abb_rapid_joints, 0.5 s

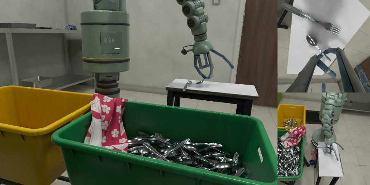R joints -25 27 -6 15 -145 -12 85, 466 408 645, -5 34 -94, -24 91 34, 182, tips 0 50 141, 8 -3 193, 76 104 177, -76 104 177, -7 -2 192. Torso joints 86. Camera 1333 -320 853, -89 36 -26, 37 93 1
MoveAbsJ [-25.1,27.1,-6.0,14.6,-145.5,-11.7,85.2], vmax, fine, tool0;
g_MoveTo 182.3;
Set_thumb [0.0,50.1,141.4];
Set_index [8.3,-2.7,192.8];
Set_middle [75.9,104.5,176.6];
Set_ring [-75.9,104.5,176.6];
Set_little [-7.2,-2.3,191.9];
Set_torso [86.5];

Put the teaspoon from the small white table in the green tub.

MoveAbsJ [-21.3,25.3,-3.6,16.2,-147.1,-11.4,86.3], vmax, fine, tool0;
Set_thumb [0.0,50.1,141.1];
Set_index [0.8,-0.2,189.9];
Set_middle [75.4,104.5,177.2];
Set_ring [-75.4,104.5,177.2];
Set_little [0.0,0.3,189.0];
